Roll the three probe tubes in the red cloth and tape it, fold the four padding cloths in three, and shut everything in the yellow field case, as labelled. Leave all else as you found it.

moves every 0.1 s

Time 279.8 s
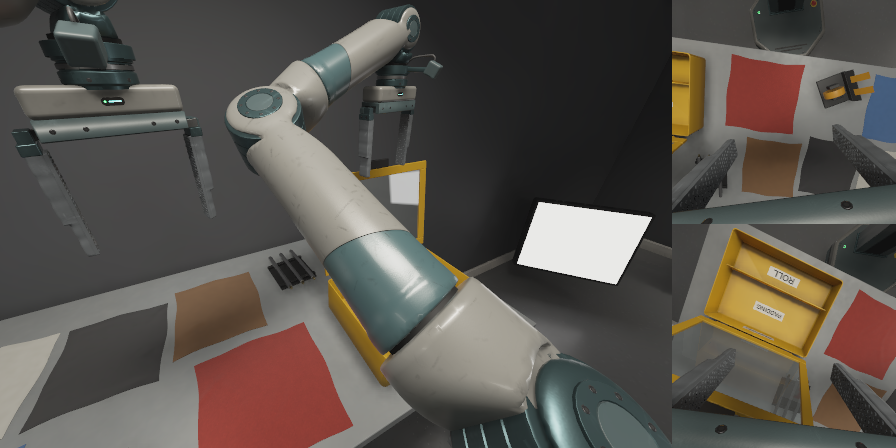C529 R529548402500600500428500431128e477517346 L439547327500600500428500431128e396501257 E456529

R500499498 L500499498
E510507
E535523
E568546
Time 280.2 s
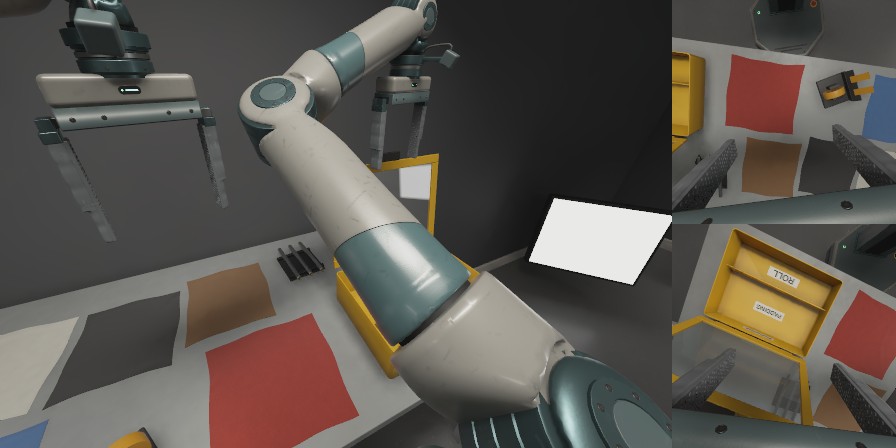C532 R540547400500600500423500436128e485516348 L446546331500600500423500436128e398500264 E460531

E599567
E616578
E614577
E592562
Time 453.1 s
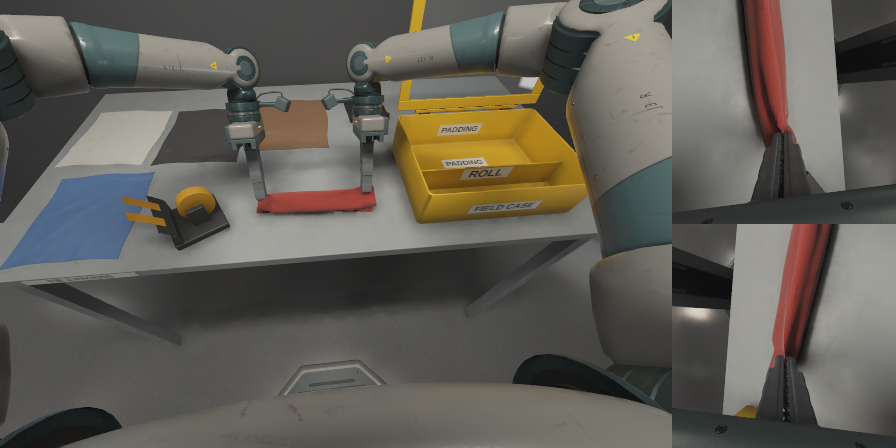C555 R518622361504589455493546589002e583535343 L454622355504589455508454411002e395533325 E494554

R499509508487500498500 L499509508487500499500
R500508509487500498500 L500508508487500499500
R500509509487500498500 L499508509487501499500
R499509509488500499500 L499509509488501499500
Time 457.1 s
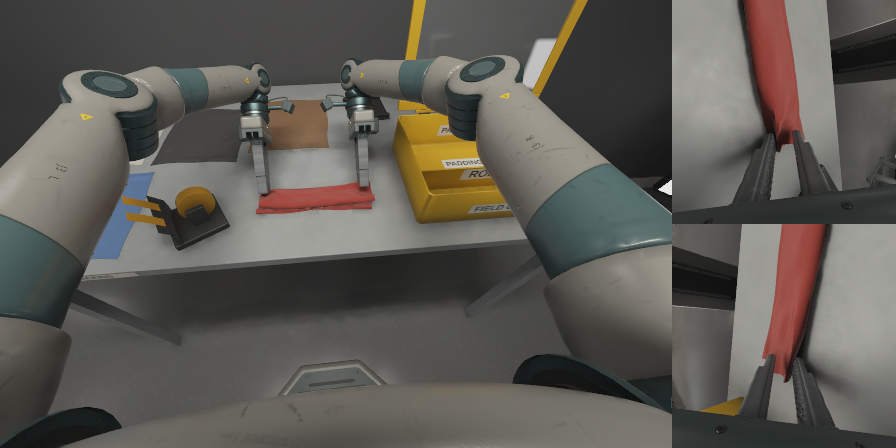C555 R518627370506571430494571571023e557556347 L453627364506571430506430429024e420555334 E494554

R499484513505500500500 L499484513505500500500
R499481510510500501500 L499481510509500501500
R500480505515500501500e525465499 L499480505514500502500e477464494
R502480495519500502500e544453497 L499480495519500502500
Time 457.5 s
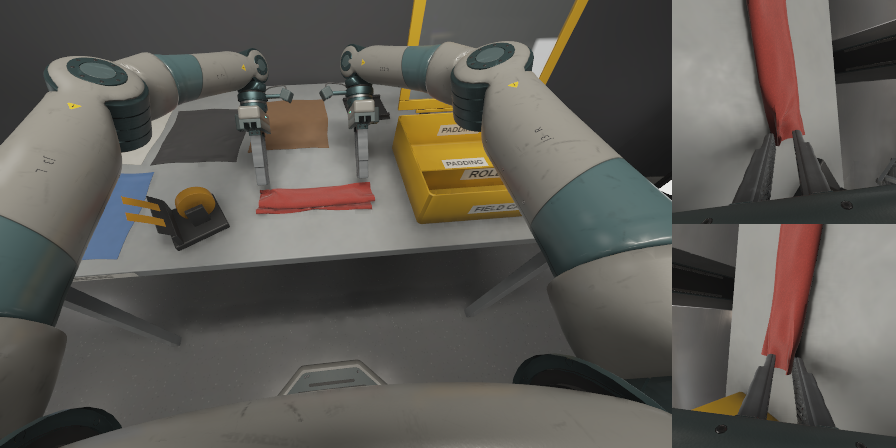C555 R517624373506575434494566575023e560550347 L453624367506575434506434425024e418549334 E494554

R502480488522500502500 L501480488522500502500
R502483482523500503500 L502483482523499502500
R501486479523500503500 L502487479523499502500
R501492478523500503500 L502492478523499501500
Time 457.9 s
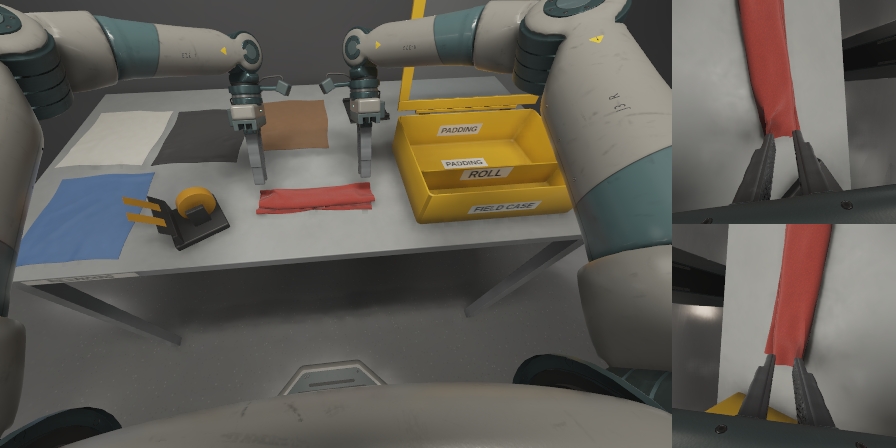C555 R518618370505590456492544589023e576534345 L453618364503590456508455411024e402533328 E494554

R501498477523501503500 L502498479523500501500
R500504476523501503500 L502503479523500501500
R498508475523500503500 L502507479523500501500
R497510475521500503500 L502511479522500501500e481479483
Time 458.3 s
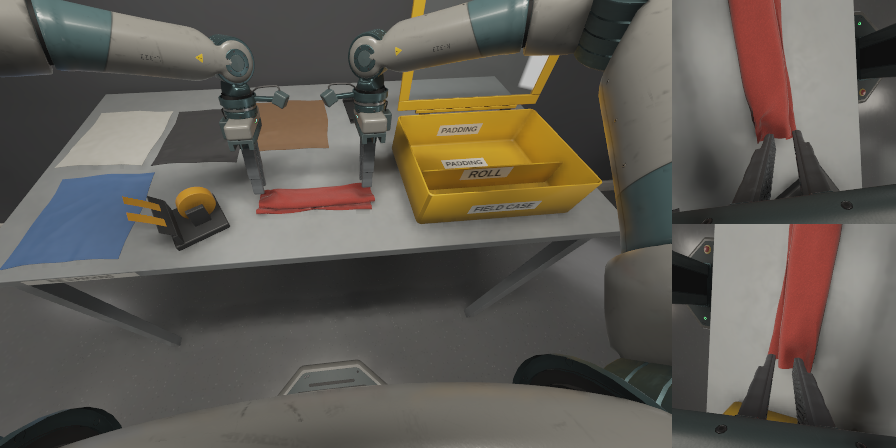C555 R518619363503598480492520598023e588524340 L453619358501598479509479403024e391523321 E494554

R497512477519500503500 L502512480519500501500e486483486
R497511481514500502500 L502511484515500501500
R498508486510500502500e502493497 L502508488510500500500
R498505491 L501505493
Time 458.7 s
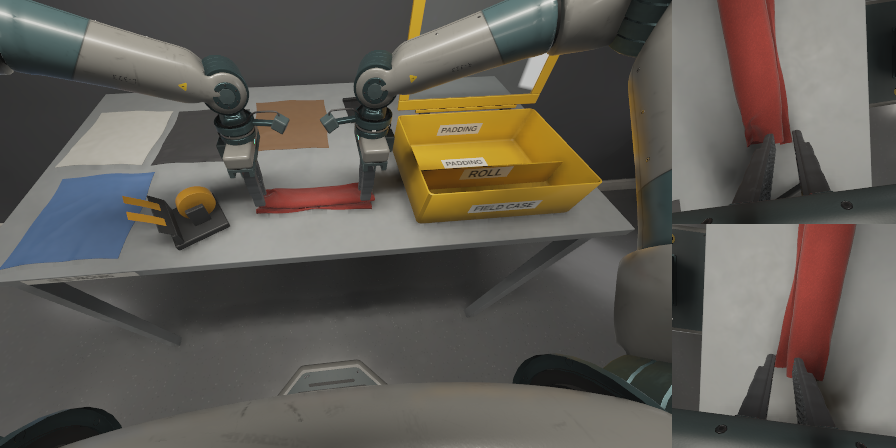C555 R517622358501600497492503600023e592520338 L454622354500600497509497400024e387518317 E494554

hold
hold
hold
hold
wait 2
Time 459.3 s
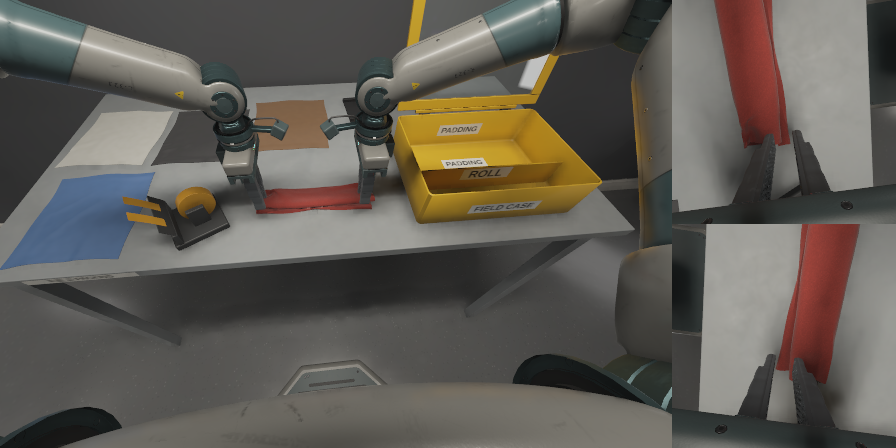C555 R517623356500600500492500600023e592519337 L454623352500600500509499400024e386518317 E494554

hold
R501500500 L500499500
hold
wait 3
R499500499501500500497 L502500498501500501497
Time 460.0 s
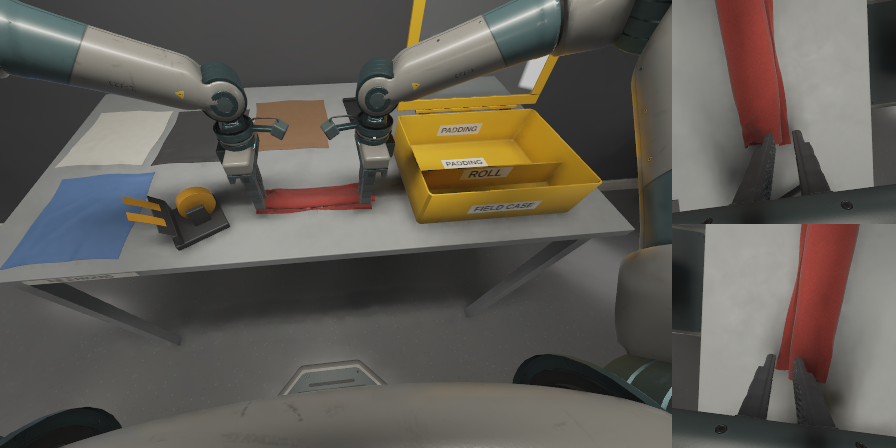C555 R517623356500600500492500600023e592519337 L454623352500600499509499400024e386518317 E494554

R497501498503500500500 L503502498503500501488
R495505497505500500489 L506504497505500501500
R493507497508500500479 L508507496508500501488
R493510498510500501500 L508510496510500501500
